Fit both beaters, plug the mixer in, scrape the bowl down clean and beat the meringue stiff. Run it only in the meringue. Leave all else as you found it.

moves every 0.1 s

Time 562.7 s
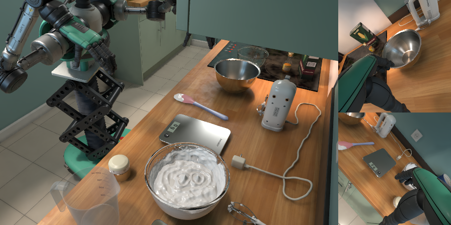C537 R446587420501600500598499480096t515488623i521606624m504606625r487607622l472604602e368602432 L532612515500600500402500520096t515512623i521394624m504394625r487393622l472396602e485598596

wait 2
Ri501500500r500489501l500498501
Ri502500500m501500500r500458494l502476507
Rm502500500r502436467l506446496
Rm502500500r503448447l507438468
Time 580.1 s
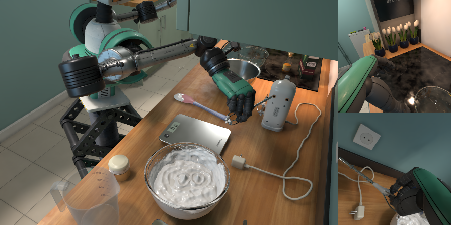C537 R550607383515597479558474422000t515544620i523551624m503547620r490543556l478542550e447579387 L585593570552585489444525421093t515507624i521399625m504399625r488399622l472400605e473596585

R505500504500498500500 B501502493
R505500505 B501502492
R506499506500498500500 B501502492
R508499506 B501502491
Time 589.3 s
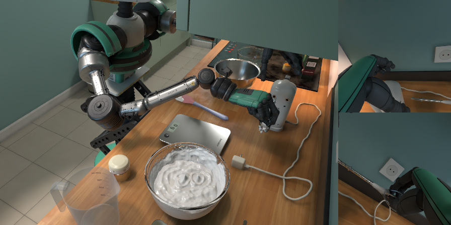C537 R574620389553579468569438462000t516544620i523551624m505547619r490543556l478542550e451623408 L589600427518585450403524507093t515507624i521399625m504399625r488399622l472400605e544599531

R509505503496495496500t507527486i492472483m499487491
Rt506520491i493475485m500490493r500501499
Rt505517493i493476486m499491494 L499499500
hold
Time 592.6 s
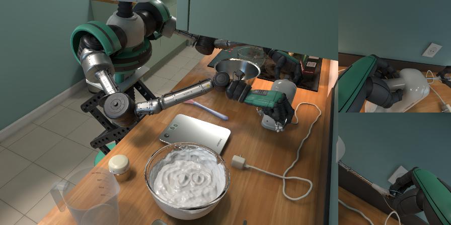C537 R587622393555577467568436464000t516544620i523550624m505547619r490544556l478542550e462625414 L604618445462550422410500544025t515471623i521432625m504430625r488429622l472427609e548625554

Rt507520491m499491494 L497503497t500507501
Rt507524488i493473483m499489492 L498502497i500498500
Rt508529484i492472482m499486490 Lt500501500
Rt508530483i492471481m498486489
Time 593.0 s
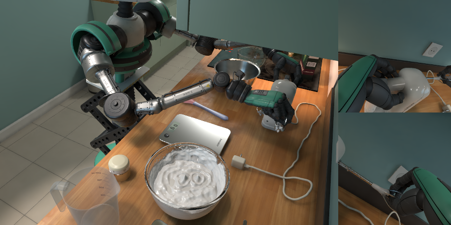C537 R587622393555577467568436464000t516544621i523550624m506547619r489543555l478542550e462625414 L604619444462550422410500543034t515478624i521429625m504429625r488429622l472427609e548625554

Rm499486490 Li501499501
hold
L497499498
R501500502 L497499497i501500500
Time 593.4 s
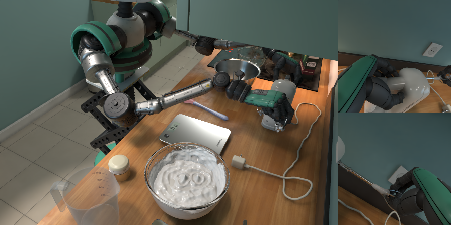C537 R587622393555577467568436464000t516544620i523550624m505547619r489543555l478542550e462625414 L604619444463550422410500543034t515478624i521428626m504429625r488429622l472427609e548625554

R501500503 L496499496i501501500
R502499505 L495499495
R503499507 L494499493i501502500e501497499
R504499508 L494499492
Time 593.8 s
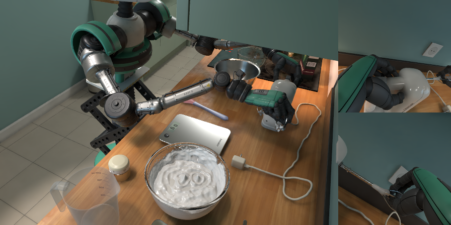C537 R587622394554577467568436464000t515544620i523550624m505547619r489543555l478542550e463625414 L604619444463550422410500543034t515478624i521428626m504429625r488429622l472427609e548625554

R504499508 L494499492
R504499510 L493499491t500499500i501502500
R504500511 L492499490r500501500l500501500
R505500513 L490500488t501493500i501503500m500501500r500505500l500506500
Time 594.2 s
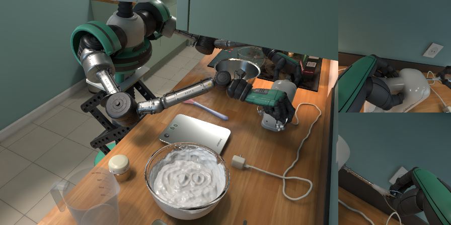C537 R588622394554577466568436463000t515544620i523550624m505547619r489543555l478542550e464625415 L604619443464550422409500542035t514479624i520429625m504429625r488429622l472427609e549624554

R506499514500499499500t507534478i494479489m499489494 L489500487t501492499i501504500m500502500
R506499514 L489500486r500504500l500504500
R505500513 L490500487l500501500
hold
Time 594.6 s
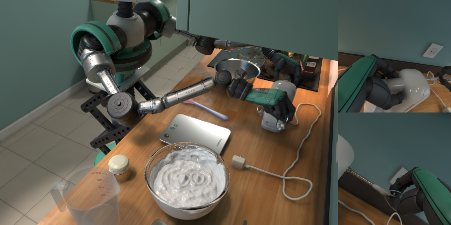C537 R588622395554577465567436463000t514545620i524551625m506548620r489543555l478542550e464625415 L604619442464550421409500542033t513478624i519430625m504431625r488434622l472431609e548624553

R505499513
R504499511 L491500491t502495499i502501500m500499500
R502499508 L493500494t502496499
R501499505 L494500496t502498500i502501500
R499499502 L496500499t502498500r500495500l500496500
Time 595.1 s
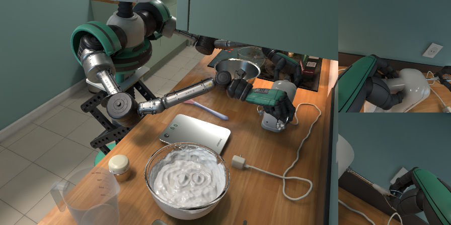C537 R588622395555577466567436463000t515545620i524551625m506548620r489543555l478542550e464625415 L604619443464550422409500542031t514476624i520430625m504430625r488434622l472431609e548624553

R498499500 L498500501
R497499498 L499499503
R498499497 L500499503t500502500i500500501m500499500r500498500
Rt504528483i494480489m499490494
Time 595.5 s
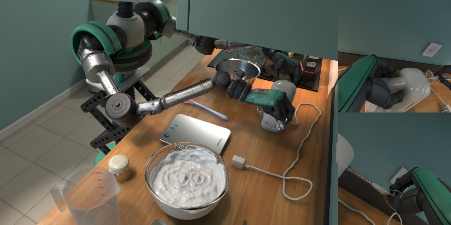C537 R588622395555576467567436464000t516545620i524552625m506548620r489543555l478542550e463625415 L604619444462550422410500544031t515476624i521430625m504430625r488429622l472427609e548625554

Rt503524487i495482491m499493496
Rt503522489i495483492m499494497 Li500500499
Rt504526486i495481491m500492496 Li500500499
Rt505529483i495478489m499489494
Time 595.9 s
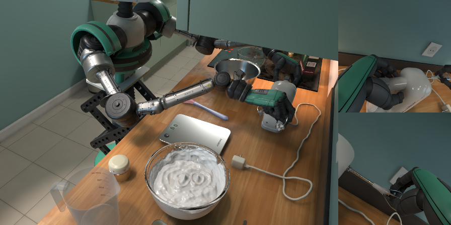C537 R588622395555576466568436464000t515545620i523552625m505549620r489543555l478542550e463625415 L604619444462550422410500544033t515477624i521429625m504429625r488429622l472427609e549625554

Rt506533479i494476487m500487492
Rt505530481i493477488m500488493
Rt504524487i494480490m500491495
Rt503522488i495481491m500492496
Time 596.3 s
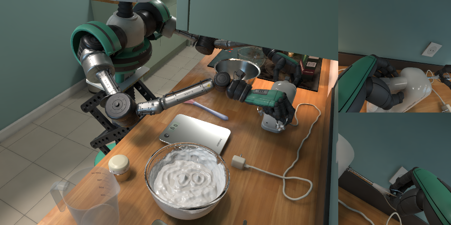C537 R588622394555576466567436464000t515546620i524552625m505548620r489543555l478542550e463625414 L604619444462550422410500544033t515477624i521429625m504429625r488429622l472427609e549625554

Rt503521489m500493496
Rt503524487i495479490m499491495
Rt504528484i495476488m499489494
Rt504532480i494474486m498487493
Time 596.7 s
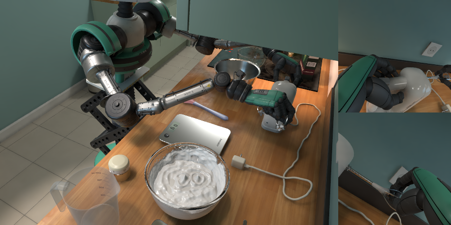C537 R588622394555576466567436464000t517546620i523553625m507548620r489543555l478542550e463625414 L604619444462550422410500544033t515477624i521429625m504429625r488429622l472427609e549625554

hold
Ri493475486
Rt503528483i493477488m499489493 Li500501500
Rt501522488i494481491m499492496
R499498501t500512495i497490496m500496498 L501497504t500507500i500494500m500493500r500494500l500493500
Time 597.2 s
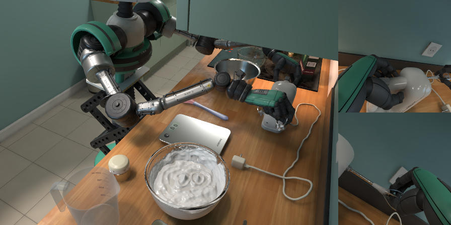C537 R588622394555576466567436464000t515546620i525552625m505548621r489543555l478542550e463625415 L604619444462550422410500544033t515477624i521429625m504429625r488429622l472427609e549625554

R498497501t501500500i499500500m500499500 L503494509i500492500
R497496502t501499500i499501500m501500500 L506491515i500494500
R497495503t500499500i500501500m500501500 L508488519i500498500r500498500
R497494503t500498500i500501499m500502500 L509485521i500501500
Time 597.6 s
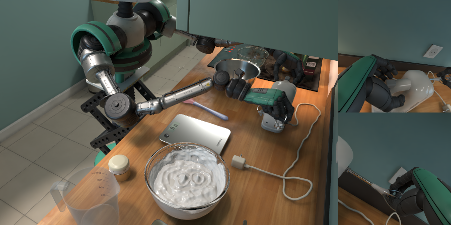C537 R587621395555576466567436464000t516544620i524555626m506549621r489543555l478542550e463625414 L606616449462550422410500544047t515484624i521422625m504422625r488423622l472420609e550624557

R497494502t500498500i500502499m500503500 L509485522
R497494502t499487503i500512500m501514503r500498504l501498502 L508487519
R497494502t499477504i500515501m501522504l501498506 L507489516
R497495502t499474503m501524503r501498507l500499504 L505493511
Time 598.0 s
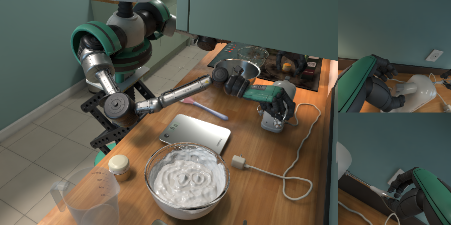C537 R586619396555576466567435464015t515533622i525564625m506562623r490542558l479540553e462625414 L610610457462550422410500544047t515484624i521423625m504422625r488422622l472420609e551622561

R496496501t500487502i499506500m500511502r500500504l500501504 L502497505
R494494503t500496501m500501501r500500504l500499504
R489488506t500503501r500500502l501499504e493494494
R482487510t500504500m500497500r500500502
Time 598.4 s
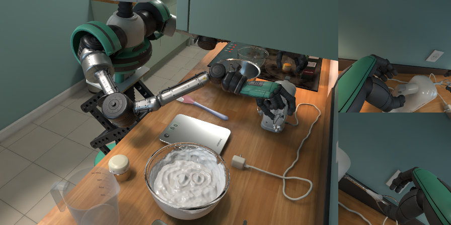C537 R583616397555576466567435464036t515520624i524570625m506572625r490541564l478539558e460624412 L611610459462550422410500544047t515484624i521423625m504422625r488422622l472420609e551621561

R474489515501500501500t500504500r500500502
R475496524503501505500t500506500i500496500m500495500r500499502
R482503536506501511500
R491509545508501513500t500505499m500497499
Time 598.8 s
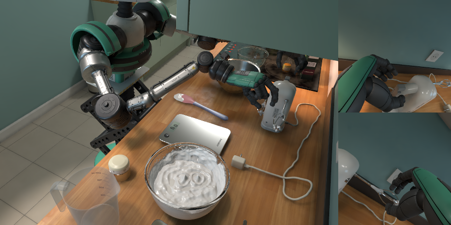C537 R573614408549582470571442460027t515526625i524568625m506567625r490540566l479539559e457623411 L610609458462550422410500544047t515484624i521423625m504422625r488422622l472420609e551621561

R497514549508501513500t501518495i499491498m500491497r500500498l500500498
R502518548507501511500t500501500i500499500m500499500r500500501l500500501e525500514
R505519547506501509500i500501500m500501501r500500501l500500501e526500516
R509522546505501509500r500500501
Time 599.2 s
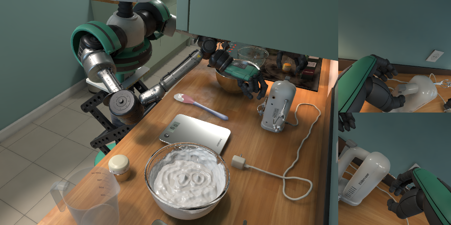C537 R573621429535591479579459454018t515531624i523564625m506564625r490540566l478539559e468623416 L611610459462550422410500544047t515484624i521423625m504422625r488422622l472420609e551621561

R512523544505501508500
R516524542505500508500
R519525540505500508500t500499500
R520524535504501507500
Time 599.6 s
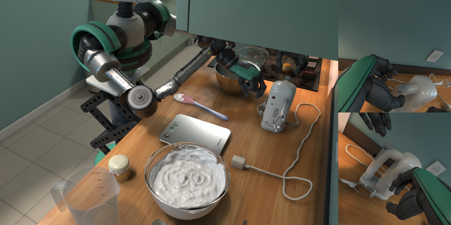C537 R580633448523596486583473450023t515528624i523566625m506566625r490540566l478539560e480625428 L611610459462550422410500544047t515484624i521423625m504422625r488422622l472420609e551621561

R518520528503501505500
R512513518502500503500e511498514
R504505508
hold
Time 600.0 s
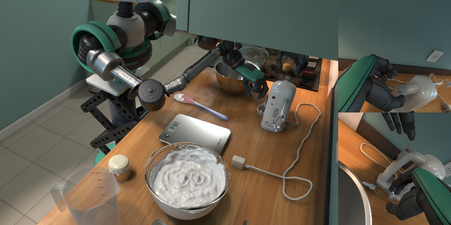C537 R585639456517598489584479449024t515527624i523566625m506566625r490540566l478539560e486625435 L611610459462550422410500544047t515484624i521423625m504422625r488422622l472420609e551621561

hold
hold
R502505501
R504511502
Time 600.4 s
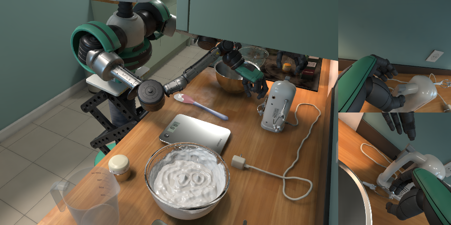C537 R585640456518598489584479449024t515527624i523566625m506566625r490540566l478539560e485625435 L611610459462550422410500544047t515484624i521423625m504422625r488422622l472420609e551621561

R504516502
R504518502
R504518501
R503516500
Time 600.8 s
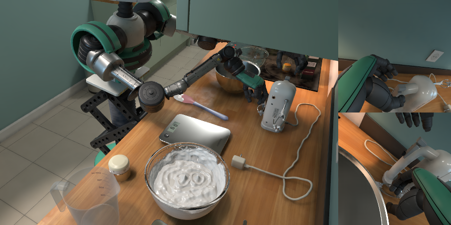C537 R587647457517598489584479449024t515527624i523566625m506566625r490540566l478539560e485628437 L611610459462550422410500544047t515484624i521423625m504422625r488422622l472420609e551621561

R499513500
R496509500
R491505501
R487504503
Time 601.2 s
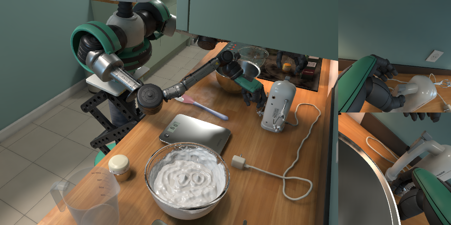C537 R586651457518598488583478449026t515527624i524567625m506569626r490540566l478539560e484630436 L611609459462550422410500544047t515484624i521423625m504422625r488422622l472420609e551621561

R484504501
R482504497m500496499
R480502495501500501500m500497499e487503487
R480499494m500499500
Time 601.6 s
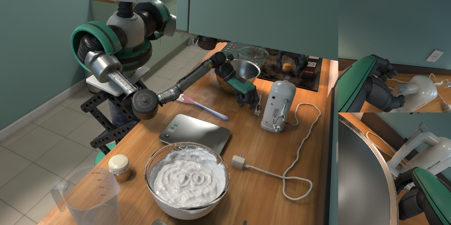C537 R578652457518598489583479449024t515527624i523566625m506566625r490540566l478539560e479633432 L611610459462550422410500544047t515484624i521423625m504422625r488422622l472420609e551621561

R480499494m500501500
R480500494m500501500
R480499494
R482497495
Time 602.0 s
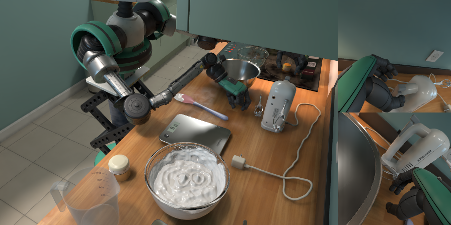C537 R570651454518598489583479449024t515527624i523566625m506566625r490540566l478539560e472635427 L611610459462550422410500544047t515484624i521423625m504422625r488422622l472420609e551621561

R488490497
R496481500500501501500t500497500i500503500m500503500
R505479501501505502500t500491500i500509500m500509500
R512483501502510503500t500489500i500512500m500512500
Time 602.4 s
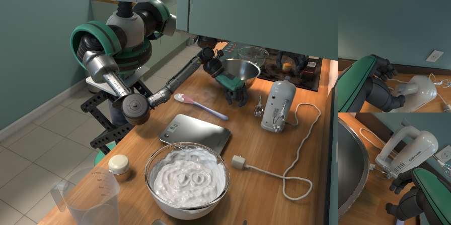C537 R568645453516598489582480446030t515524624i524569625m506569625r490540566l478539560e474633426 L611609458462550422410500544047t515484624i521423625m504422625r488422622l472420609e551621561

R519487501503514503500t500491500m500509500
R522491501503516504500
R519494501503515504500
R514495501502512503500
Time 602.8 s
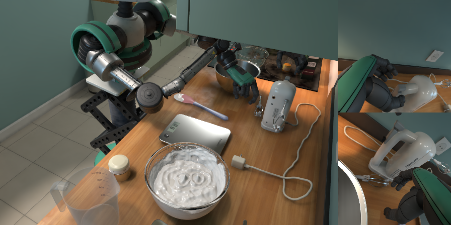C537 R576641454508599492569488429048t515516624i524578625m507578625r490540566l478539560e485627436 L611610459462550422410500544047t515484624i521423625m504422625r488422622l472420609e551621561

R507497500501507501500
R502498500
hold
hold
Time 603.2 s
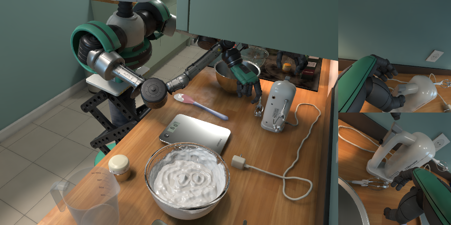C537 R578641454507599492565490425048t515516624i524579625m507578625r490540566l478539560e488625439 L611610458462550422410500544047t515484624i521423625m504422625r488422622l472420609e551621561

R504501501498496498500t500504500i500497500m500497500e499498496
R509501502496492497500t500505500i500495500m500495500
R512501503494488495500
R514502503493486494500t501511499i500495500m500495499r500500499l500500499
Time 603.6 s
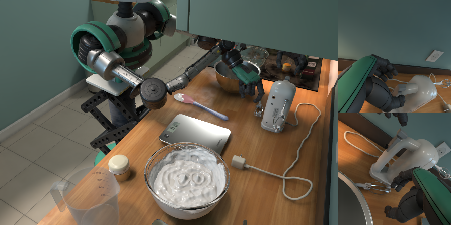C537 R581641454512598488572483433040t515520624i524574625m506574625r490540566l478539560e487625437 L611610459462550422410500544047t515484624i521423625m504422625r488422622l472420609e551621561

R515502503493486494500t500501500i500499500m500499500r500499500l501500500
R515503504494486494500t500499500r500500501
R514505504494486494500r500500501
R513507503494488494500
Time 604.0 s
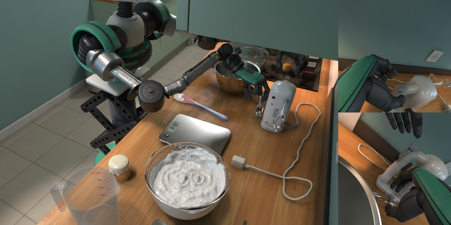C537 R588643455524595481582470452037t515521624i524573625m507573625r490540567l479539560e485626435 L611610459462550422410500544047t515484624i521423625m504422625r488422622l472420609e551621561

R508510501497493496500
R504512500499497499500
R502513499
R501513500
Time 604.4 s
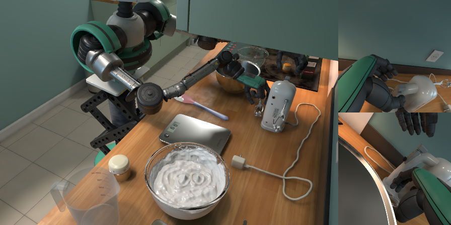C537 R591648456528594480585466459038t515521624i524573625m507573625r490540567l479539560e484628435 L611610459462550422410500544047t515484624i521423625m504422625r488422622l472420609e551621561

R500511499
R500508499
R500504499
hold
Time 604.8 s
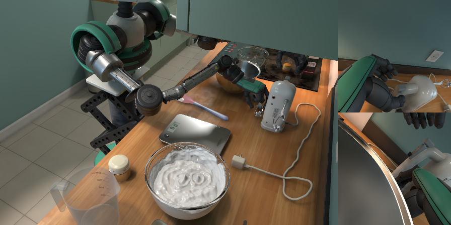C537 R591651455528594480584466458038t515521624i524573625m507573625r490540567l479539560e483630435 L611610459462550422410500544047t515484624i521423625m504422625r488422622l472420609e551621561

hold
Rt500504500i500496500m500496500
R500500501t501512498i500495499m500494499r500500498l500500499
Rt503529491i499486497m499486495r500500497l500500498
R499500500t505542481i498479493m499480491r500500497l500500497
